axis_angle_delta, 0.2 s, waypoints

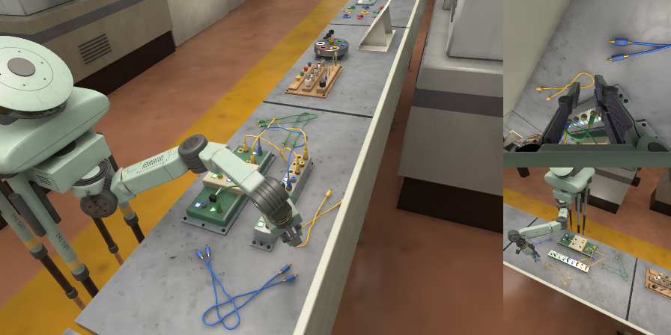R 853 99 128, 8 37 -92, -67 -67 -33, 24. Base. Camera 1082 -487 893, -39 67 -63, 90 43 -9

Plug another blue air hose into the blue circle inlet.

position: -0.1 -0.9 -0.1; rotation: 0.28 0.37 -0.88 9.6
